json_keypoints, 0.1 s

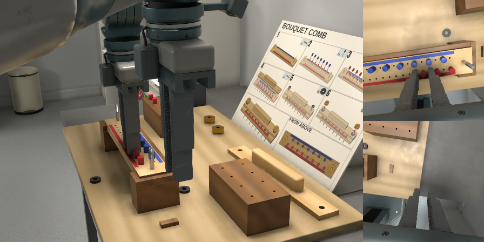R 453 -431 184, 0 0 -100, -2 -100 0, 18. L 465 -143 99, 0 0 -100, -2 -100 0, 21. Camera 273 -921 441, 33 88 -35, 93 -37 -3
{"right": {"points": [452.9, -431.0, 303.7, 453.1, -412.0, 183.8, 452.5, -449.6, 183.7]}, "left": {"points": [465.2, -142.9, 219.4, 465.0, -163.3, 99.4, 465.6, -122.5, 99.4]}}

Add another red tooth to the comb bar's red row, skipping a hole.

{"right": {"points": [452.8, -430.9, 303.8, 453.0, -411.9, 183.8, 452.5, -449.6, 183.8]}, "left": {"points": [465.3, -142.8, 219.5, 465.1, -165.6, 99.5, 465.8, -120.0, 99.5]}}
